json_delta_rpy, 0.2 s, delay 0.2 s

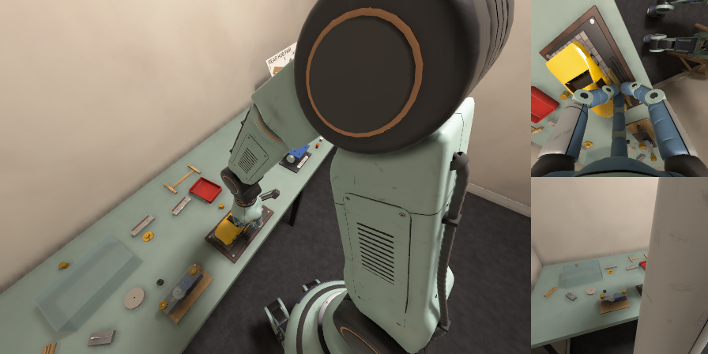R 314 114 92, 0 0 -100, -87 50 0, 2, tips 0 -9 147, 10 5 148, -6 2 147. Base. Camera 40 179 697, 55 -25 -80, -41 -91 0

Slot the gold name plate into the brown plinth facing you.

{"arm": {"position": {"x": 0.6, "y": -0.4, "z": -13.5}, "grip": 0.00}}
